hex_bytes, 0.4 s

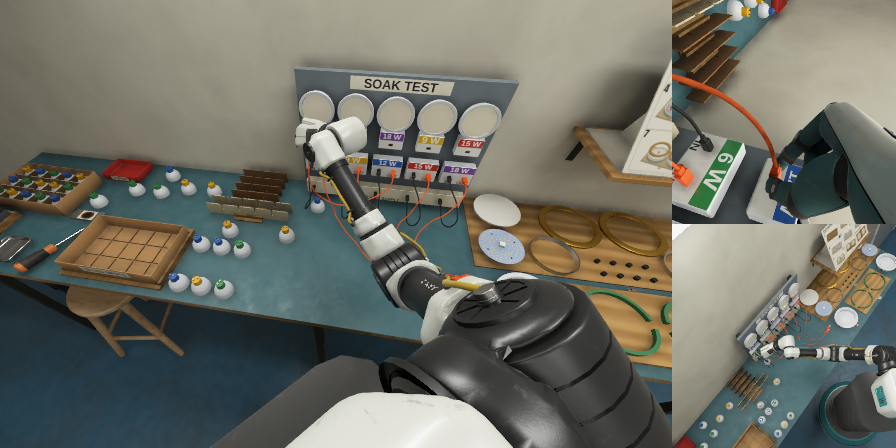R -61 458 693, 11 57 81, -99 -2 14, 2, tips 16 35 124, 16 58 127, 7 45 63, -10 43 56, -22 42 51. Base. Head -36 50. Camera 717, 0 77 64, 100 0 0

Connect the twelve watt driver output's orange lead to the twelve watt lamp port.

81681686C7E78067E6FFF7EC79583A7E8876840800800800800800800800800800800800800800800
